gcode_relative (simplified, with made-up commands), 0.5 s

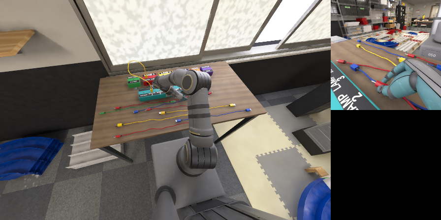R 453 -93 22, 23 -68 -69, -95 -32 0, 0, tips 13 34 104, 13 54 106, 5 37 58. Base. Camera 8 144 626, 52 -11 -85, -21 -98 0

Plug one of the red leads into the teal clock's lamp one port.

G91 G1 X-0.4 Y0.7 Z25.7
M100 (thumb) -1.6 -6.6 2.6
M100 (index) -1.7 6.7 2.4
M100 (middle) 0.1 0.1 -2.3
